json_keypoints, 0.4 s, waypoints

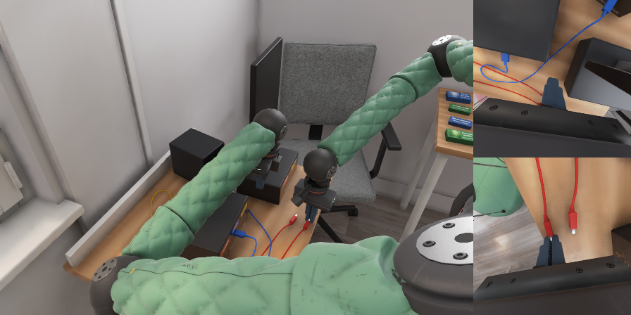R 527 -117 778, 0 0 -100, 95 32 0, 3. L 647 -15 887, 8 5 -100, 51 -86 0, 0. Base. Camera 89 499 1596, 62 -47 -63, -61 -79 -1
{"right": {"points": [527.2, -116.7, 898.1, 516.1, -120.4, 778.1, 538.1, -113.0, 778.0]}, "left": {"points": [638.1, -20.8, 1006.9, 652.5, -23.9, 887.4, 642.4, -6.7, 887.4]}, "base": [0.0, 0.0, 0.000]}

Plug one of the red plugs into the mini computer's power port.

{"right": {"points": [527.5, -117.0, 905.1, 517.7, -120.4, 785.1, 536.7, -114.0, 785.1]}, "left": {"points": [635.7, -16.5, 1010.2, 648.2, -22.8, 890.6, 638.5, -5.4, 890.3]}}
